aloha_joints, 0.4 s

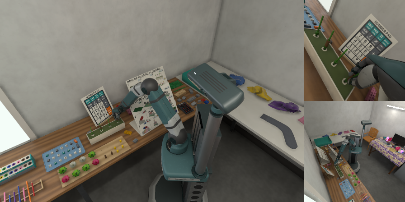R joints 35 31 114 -1 0, 522 -308 106, 0 0 -100, 82 -58 0, 4, tips 15 39 125, 24 58 126, 7 56 125. Torso joints 625. Base. Camera 151 690 1192, 6 -75 -66, -100 -6 -3
[0.616, 0.534, 1.985, -0.020, -0.003, 0.04, 0.015, 0.039, 0.125, 0.024, 0.058, 0.126, 0.007, 0.056, 0.125, 0.625, 0.000, 0.000, 0.000]

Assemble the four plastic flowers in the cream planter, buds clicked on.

[0.614, 0.434, 1.976, 0.088, -0.001, 0.45, 0.015, 0.014, 0.124, 0.024, 0.082, 0.125, 0.007, 0.082, 0.125, 0.625, 0.000, 0.000, 0.000]
